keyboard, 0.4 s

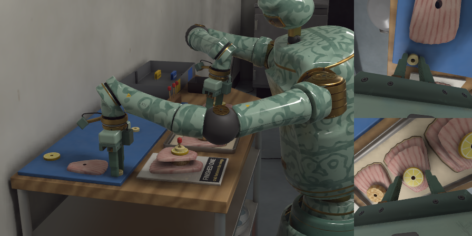R 111 539 1639, -13 99 7, 51 0 86, 56. L -167 574 1270, 0 100 0, 27 0 96, 26. Base. Camera 601, 0 32 95, 100 1 0

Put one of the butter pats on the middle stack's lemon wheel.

R> r5 L> r5 x2
